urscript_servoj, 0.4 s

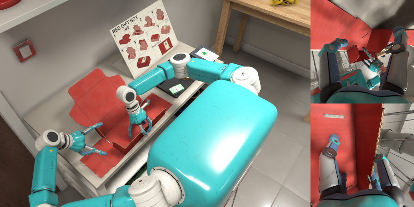R joints 73 19 -72 86 98 -94 -59, 333 -13 916, -42 -2 -91, -69 66 30, 70, tips 0 -73 123, 15 0 124, 0 11 123, -74 0 123. L joints 48 57 -47 93 -65 74 33, 441 190 965, -18 -70 -69, 98 -9 -17, 126, tips 0 84 117, 50 0 123, 0 -98 107, -84 0 117. Torso joints 483. Base. Camera -148 447 1901, 43 -48 -76, -76 -65 -2
servoj([1.2799, 0.3325, -1.2629, 1.4994, 1.7161, -1.6395, -1.0314]) # right
rq_move(113) # right
set_thumb([0.000, -0.073, 0.123]) # right
set_index([0.015, 0.000, 0.124]) # right
set_middle([0.000, 0.011, 0.123]) # right
set_ring([-0.074, 0.000, 0.123]) # right
servoj([0.8444, 0.9904, -0.8130, 1.6189, -1.1275, 1.2919, 0.5680]) # left
rq_move(0) # left
set_thumb([0.000, 0.084, 0.117]) # left
set_index([0.050, 0.000, 0.123]) # left
set_middle([0.000, -0.098, 0.107]) # left
set_ring([-0.084, 0.000, 0.117]) # left
set_torso([0.483])
set_base([0.000, 0.000, 0.0000])

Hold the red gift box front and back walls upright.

servoj([1.2659, 0.3226, -1.2690, 1.4663, 1.7301, -1.6473, -1.0593]) # right
rq_move(115) # right
set_thumb([0.000, -0.072, 0.124]) # right
set_index([0.010, 0.000, 0.122]) # right
set_ring([-0.066, 0.000, 0.126]) # right
servoj([0.8228, 0.8336, -0.8296, 1.4121, -1.0409, 1.3127, 0.4969]) # left
set_middle([0.000, -0.098, 0.106]) # left
set_base([0.000, 0.000, -0.0001])
